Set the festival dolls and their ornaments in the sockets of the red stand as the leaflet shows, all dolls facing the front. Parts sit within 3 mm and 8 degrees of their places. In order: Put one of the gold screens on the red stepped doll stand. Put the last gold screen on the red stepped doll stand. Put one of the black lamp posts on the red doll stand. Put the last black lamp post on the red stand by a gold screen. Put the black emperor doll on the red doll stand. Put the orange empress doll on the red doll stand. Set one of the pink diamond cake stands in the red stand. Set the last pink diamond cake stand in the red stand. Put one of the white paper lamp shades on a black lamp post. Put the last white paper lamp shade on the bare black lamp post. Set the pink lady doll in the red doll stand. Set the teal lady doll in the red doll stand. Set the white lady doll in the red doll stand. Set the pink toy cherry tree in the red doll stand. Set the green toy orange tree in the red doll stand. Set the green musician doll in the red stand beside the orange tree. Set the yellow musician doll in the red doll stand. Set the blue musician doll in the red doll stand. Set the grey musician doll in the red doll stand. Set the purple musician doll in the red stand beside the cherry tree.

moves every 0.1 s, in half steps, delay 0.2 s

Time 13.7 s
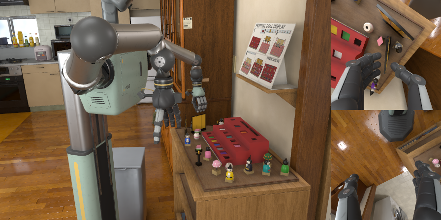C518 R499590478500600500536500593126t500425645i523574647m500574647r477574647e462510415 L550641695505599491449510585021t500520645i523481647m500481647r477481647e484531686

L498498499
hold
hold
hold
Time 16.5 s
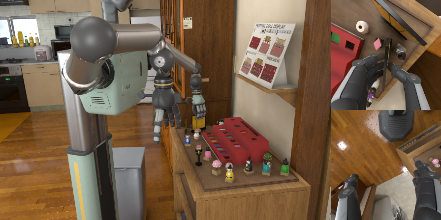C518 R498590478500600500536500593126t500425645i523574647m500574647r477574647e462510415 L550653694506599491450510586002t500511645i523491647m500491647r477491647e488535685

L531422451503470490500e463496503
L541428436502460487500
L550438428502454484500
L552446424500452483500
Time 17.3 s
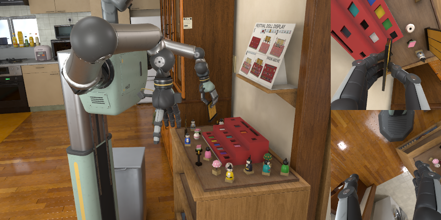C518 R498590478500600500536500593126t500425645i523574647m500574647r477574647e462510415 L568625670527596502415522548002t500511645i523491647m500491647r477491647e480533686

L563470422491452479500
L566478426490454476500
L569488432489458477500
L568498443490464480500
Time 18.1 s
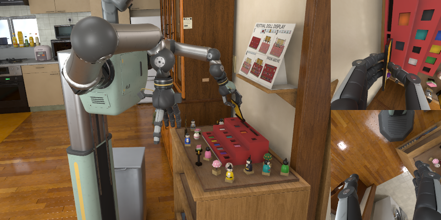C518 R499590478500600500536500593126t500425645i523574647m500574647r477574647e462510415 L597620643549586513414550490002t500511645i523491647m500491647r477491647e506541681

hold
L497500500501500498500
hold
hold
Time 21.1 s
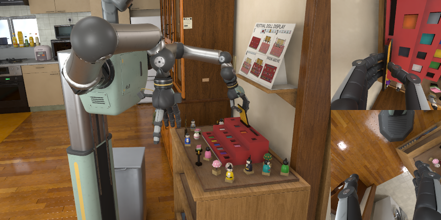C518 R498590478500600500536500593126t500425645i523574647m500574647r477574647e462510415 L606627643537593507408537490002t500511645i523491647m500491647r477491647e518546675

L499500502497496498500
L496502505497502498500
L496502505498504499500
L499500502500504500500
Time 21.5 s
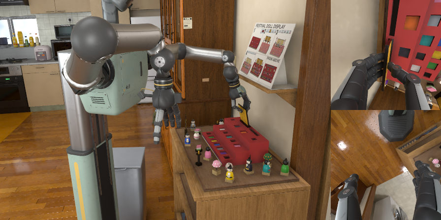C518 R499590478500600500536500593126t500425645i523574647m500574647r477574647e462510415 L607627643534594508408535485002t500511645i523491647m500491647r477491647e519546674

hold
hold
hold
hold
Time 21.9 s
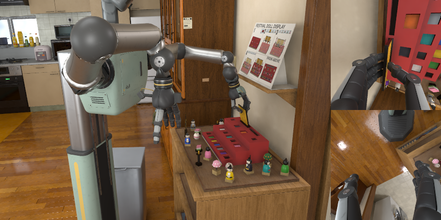C518 R498590478500600500536500593126t500425645i523574647m500574647r477574647e462510415 L607628643535594506407535487002t500511645i523491647m500491647r477491647e519546675

Lt500497499i500502499m500502499r500502499
Lt500499500i500501500m500501500r500501500
L501496498501500496500t500501500i500499500m500499500r500499500
L506494499500500493500
L507494500501500491500t500501500i500499500m500499500r500499500
L509492501503500490500t500499500i500501500m500501500r500501500
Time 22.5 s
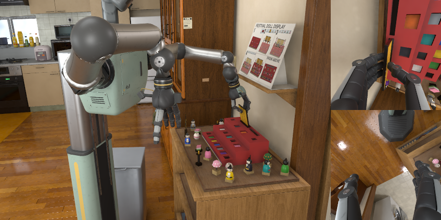C518 R498590478500600500536500593126t500425645i523574647m500574647r477574647e462510415 L607627643536593506408537487004t500512645i523490647m500490647r477490647e519546675

L509492501501500491500t500502500i500498500m500498500r500497500
L507494500500500493500t500506500i500493500m500494500r500493500
L503496500t500510499i500491499m500491499r500491499
L498496499500500497500t500507499
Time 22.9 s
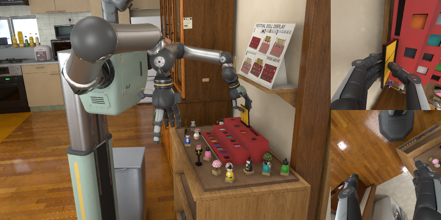C518 R498590478500600500536500593126t500425645i523574647m500574647r477574647e462510415 L610626644542590507410543488006t500513645i523490647m500489647r477489647e517546676

L498496499t500503500m500496500r500497500
hold
hold
hold
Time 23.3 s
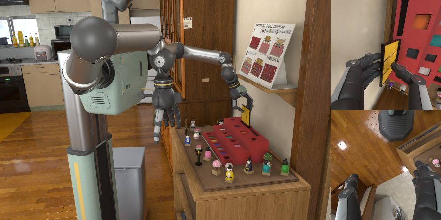C518 R498590478500600500536500593126t500425645i523574647m500574647r477574647e462510415 L610626644544589507411545488021t500521645i523481646m500481646r477481646e516545676

hold
hold
L497482498
L496464499
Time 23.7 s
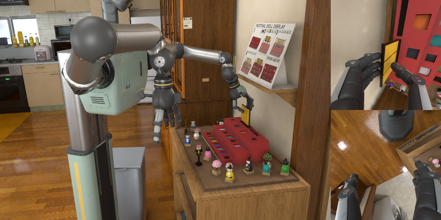C518 R498590478500600500536500593126t500425645i523574647m500574647r477574647e462510415 L611626644544589507411545488022t500521645i523481646m500481647r477481647e516545676

L490450503
L481444509502502501500
L451454524501504506500
L419470537500506510500
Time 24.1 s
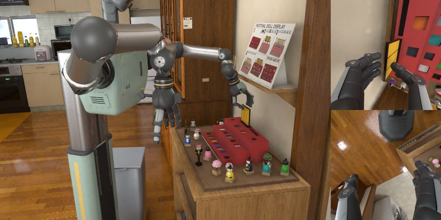C518 R498590478500600500536500593126t500425645i523574647m500574647r477574647e462510415 L610620644544589507411545488022t500520645i523481646m500481647r477481647e515544677

L399488551499506514500e425484532
L391500555499506514500e416488528
L390508554499508514500e412486523
L390514554499508514500e411484517
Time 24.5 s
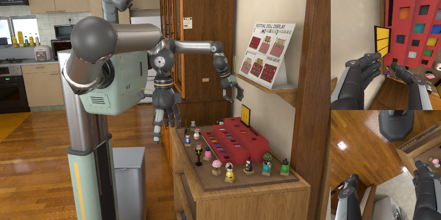C518 R498590478500600500536500593126t500425645i523574647m500574647r477574647e462510415 L594613652538592506408539491022t500520645i523481646m500481647r477481647e503540682

L393520553499508514500
L393524553499506514500
L391528552499506514500
L394532551498508513500
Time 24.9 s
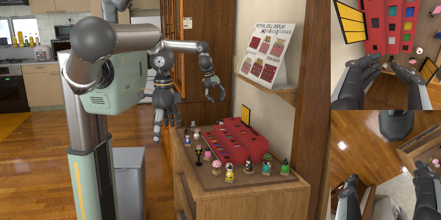C518 R498590478500600500536500593126t500425645i523574647m500574647r477574647e462510415 L571617664529596503404529497022t500520645i523481646m500481647r477481647e482537686

L396536551498508513500e429486493
L399542551498506513500e437492491
L407548546499506512500e447494491
L416554541499506512500e460496493
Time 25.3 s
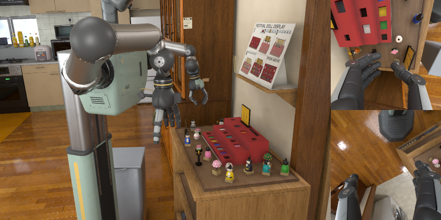C518 R498590478500600500536500593126t500425645i523574647m500574647r477574647e462511415 L547624676519598501402519502022t500520645i523481646m500481647r477481647e464532686

L441556527499504509500
L464554516499502504500
L484542505
L494526501
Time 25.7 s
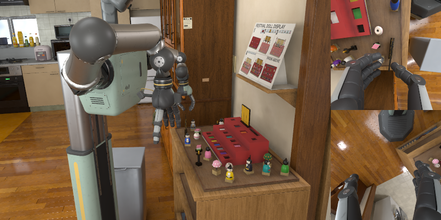C518 R498590478500600500536500593126t500425645i523574647m500574647r477574647e462511415 L530637685511599499401511506022t500520645i523481646m500481647r477481647e456532684

L498510499
hold
hold
hold
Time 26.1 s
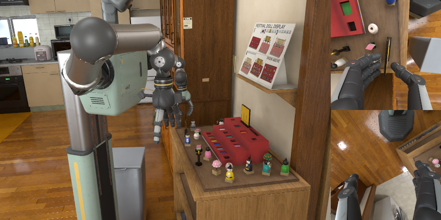C518 R498590478500600500536500593126t500425645i523574647m500574647r477574647e462511415 L528644686510599499401510506022t500520645i523481646m500481647r477481647e457533685

hold
L498510499
L498522499
L498530499
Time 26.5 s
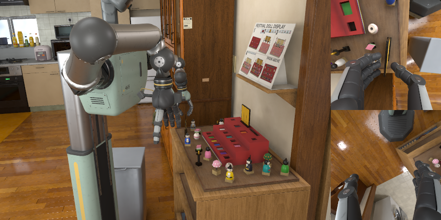C518 R498590478500600500536500593126t500425645i523574647m500574647r477574647e462511415 L528644686510599499401510506022t500520645i523481646m500481647r477481647e457533685

L497534498t500498500i500501500m500502500r500502500
L498532499t500495500i500504500m500506500r500506500
L497524500t500495500
L496512499t500495500i500504500m500506500r500506500
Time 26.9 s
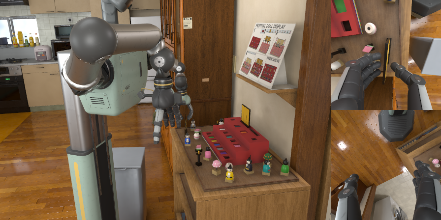C518 R498590478500600500536500593126t500425645i523574647m500574647r477574647e462511415 L528651686510599499401510506020t500520645i523481646m500482647r477482647e460535685

L498504499t500495500i500504500m500506500r500506500
L498500499t500495500i500504500m500506500r500506500
Lt500495500i500504500m500506500r500506500
Lt500495500i500505501m500506500r500506500
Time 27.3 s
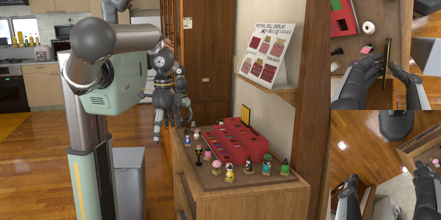C518 R498590478500600500536500593126t500425645i523574647m500574647r477574647e462511415 L528654686510599499401510506007t500514645i523486646m500489647r477489647e462536686

Lt500500499i500505500m500501499r500501499
Lt500500499i500505500
Lt500497499i500501500m500503499r500503499
Lt500493498i500501499m500505499r500505499
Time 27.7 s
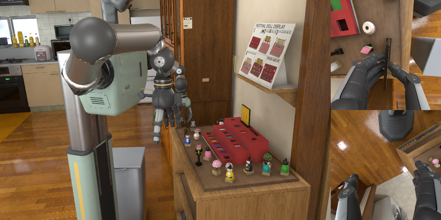C518 R498590478500600500536500593126t500425645i523574647m500574647r477574647e462511415 L528654686510599499401510506003t500513646i523491647m500492647r477492647e462536686

Lt500490496i500502498m500506498r500506498
Li500503498
Lr500505498
Lt500492497i500504499
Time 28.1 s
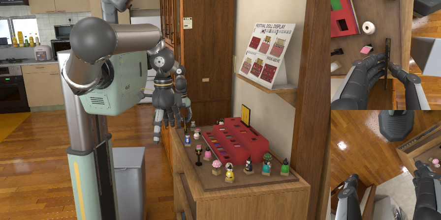C518 R498590478500600500536500593126t500425645i523574647m500574647r477574647e462511415 L528654686510599499401510506002t500512645i523491647m500492647r477493647e462536686

hold
hold
Le507488500
Le524472500
Le530464499
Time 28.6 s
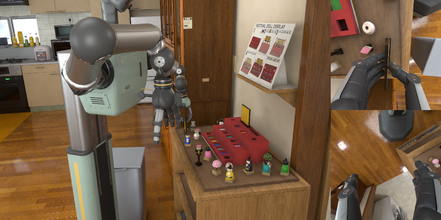C518 R498590478500600500536500593126t500425645i523574647m500574647r477574647e462511415 L528654686510599499401510506002t500512645i523491647m500493647r477494647e462536686

Le531464498
Le530464497
Le532468496
Le531468495
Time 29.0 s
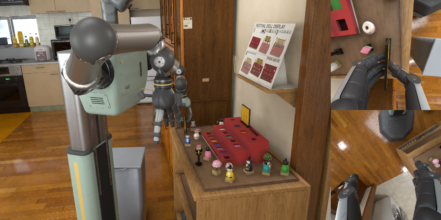C518 R498590478500600500536500593126t500425645i523574647m500574647r477574647e462511415 L528654686510599499401510506001t500512645i523491647m500493647r477494647e468529686

Le534472495
L497498500e532474493
Le535476493
Le533476492
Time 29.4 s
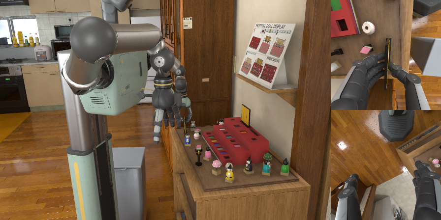C518 R498590478500600500536500593126t500425645i523574647m500574647r477574647e462510415 L528654686510599499401510506001t500512645i523491647m500493647r477494647e475522685

Le533480492
Le534480490
Le534480490
L497496500e535482489
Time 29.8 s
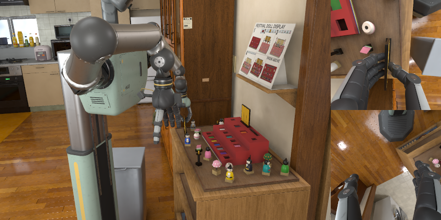C518 R498590478500600500536500593126t500425645i523574647m500574647r477574647e462510415 L528654686510599499401510506001t500512645i523491647m500493647r477494647e482517683

Le533484489
Le534486487
Le537486487
L497494498e532486486
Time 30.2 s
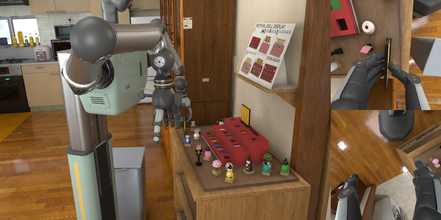C518 R498590478500600500536500593126t500425645i523574647m500574647r477574647e462510415 L528654686510599499401510506001t500512645i523491647m500493647r477494647e489513680

L498482496e513482489
L504464491501500498500e497470488
L521446468502498494500
L538434441503496492500i500505498m500505499r500504499
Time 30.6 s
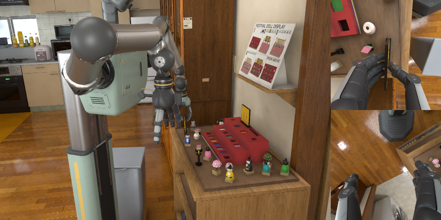C518 R499590478500600500536500593126t500425645i523574647m500574647r477574647e462510415 L529652685510599499401510506001t500512645i523491647m500493647r477494647e495509677

L553430420503494490500
L563432410502494487500
L567438408503494485500
L568442406503494485500
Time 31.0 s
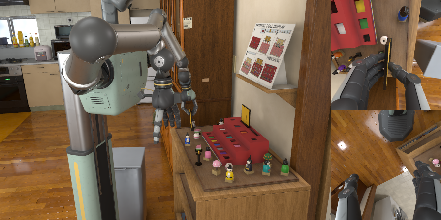C518 R498590478500600500536500593126t500425645i523574647m500574647r477574647e462510415 L538638671517598502402517503002t500512645i523492647m500493648r477493648e491500674

L568444406502494487500
L571448406502494487500
L574450405503494485500e552514493
L576454405503496485500e568516488
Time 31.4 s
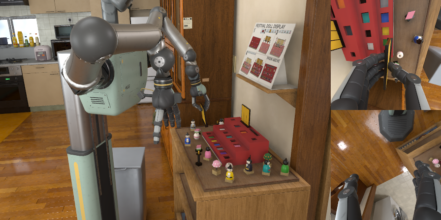C518 R498590478500600500536500593126t500425645i523574647m500574647r477574647e462510415 L554625651528596505404528499001t500512645i523492647m500493648r477493648e492497672

L574460411502496487500e571528490
L575464413502494487500e579536486
L576470422503494485500e587528472
L577478427502496487500e587506452
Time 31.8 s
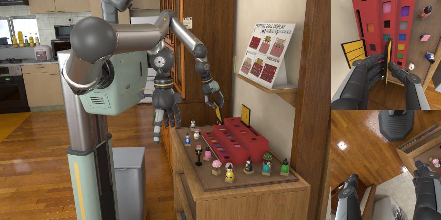C518 R498590478500600500536500593126t500425645i523574647m500574647r477574647e462510415 L569617633536593508407536497001t500512645i523492647m500493648r477493648e505501670

L581486433501498486500e584488432
L589504438501498488500e586500429
L588524453500498490500e578516436
L571542480e560524452
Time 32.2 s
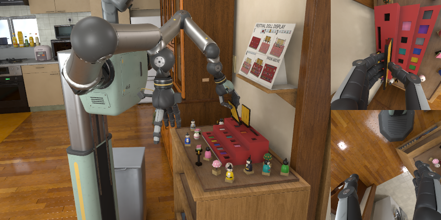C518 R498590478500600500536500593126t500425645i523574647m500574647r477574647e462510415 L589613616545588512411546494001t500512645i523492647m500493648r477493648e524503660

L550546502
L529536508
L511520505
L500506503
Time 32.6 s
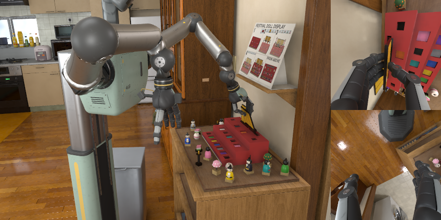C518 R499590478500600500536500593126t500425645i523574647m500574647r477574647e462510415 L604622612547587513413548493001t500512645i523492647m500493648r477493648e537507649

hold
L498496499501500498500
hold
hold
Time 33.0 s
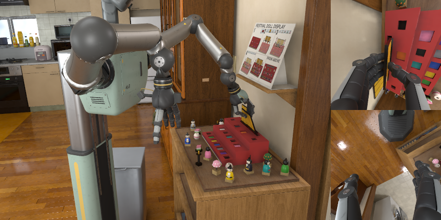C518 R498590478500600500536500593126t500425645i523574647m500574647r477574647e462510415 L605624612548587512413549493001t500512645i523492647m500493648r477493648e538509649

L497498500
hold
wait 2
L498500499500498493500
L498506496502498484500
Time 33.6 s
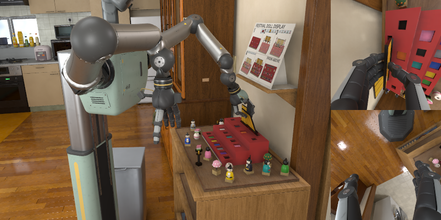C518 R498590478500600500536500593126t500425645i523574647m500574647r477574647e462510415 L605624612548587512413549493001t500512645i523492647m500493648r477493648e539509648

L498510496503498485500
L500508500
L503506500
L501506498i500503498m500506497
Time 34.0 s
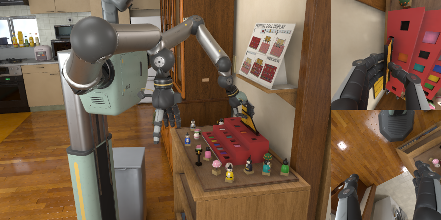C518 R498590478500600500536500593126t500425645i523574647m500574647r477574647e462510415 L605625612554583514417555493001t500512645i523492647m500493648r477493648e540511647

L499502494497500500500
L500500497496502499500
L498500503493504500500
L500498507494506505500
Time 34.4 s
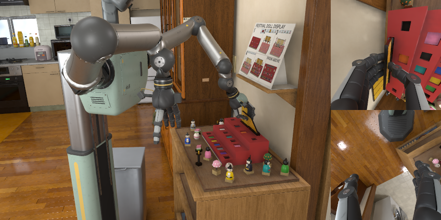C518 R498590478500600500536500593126t500425645i523574647m500574647r477574647e462510415 L606627611555583514417556492001t500512645i523491646m500493647r477493648e541512647

L504496505495506514500
L509494501497504518500
L510494500500500517500
L510494500499500514500
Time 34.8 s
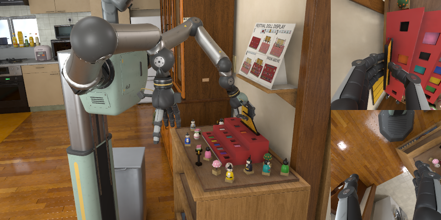C518 R498590478500600500536500593126t500425645i523574647m500574647r477574647e462510415 L606627612551586508415551493001t500512645i523491646m500493647r477493648e538513651

L510494500499500514500
L510494503499500514500
L509496501499500512500
L506496499500494507500
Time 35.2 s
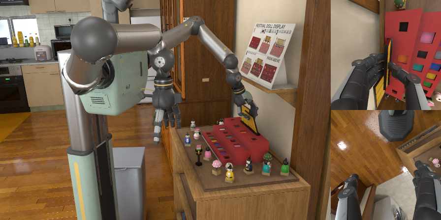C518 R499590478500600500536500593126t500425645i523574647m500574647r477574647e462510415 L609627612541591508409542493001t500512645i523491646m500493647r477493648e540511647

L501498498500490503500
L497500500497494500500
L496502505496500499500
L498502506497504498500
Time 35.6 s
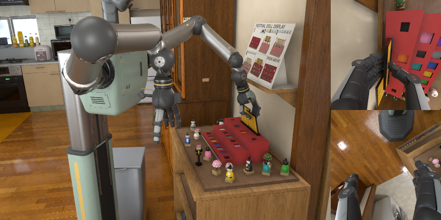C518 R498590478500600500536500593126t500425645i523574647m500574647r477574647e462510415 L611626612534594509407535489001t500512645i523491646m500493647r477493648e542511644

L498502503498504499500
hold
L498498499
hold
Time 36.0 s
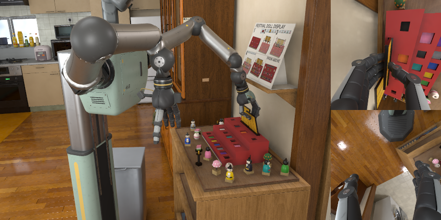C518 R498590478500600500536500593126t500425645i523574647m500574647r477574647e462510415 L611627613534594506407535490001t500512645i523492646m500493647r477493648e541512646

Li500503499r500506497
Lt500494498i500502500m500505498r500504498
Lt500498499i500501500m500502499r500502499
L500496500501500498500t500501500i500500499m500499500r500499500
L503496500501500496500i500499499
L504496501500500493500t500501500i500499500m500499500r500499500
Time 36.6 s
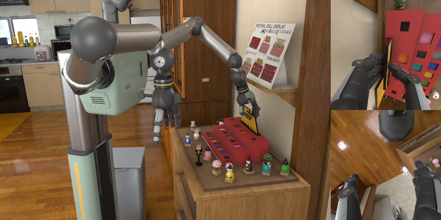C518 R498590478500600500536500593126t500425645i523574647m500574647r477574647e462510415 L611627613535594506407535490002t500513645i523491646m500492647r477493648e541512646

L508494503501500491500i500499500m500499500r500499500
L510492503503500490500i500499500r500499500
L509492501501500491500t500504500i500496500m500496500r500496500
L507494500500500493500t500508499i500492500m500491499r500490499
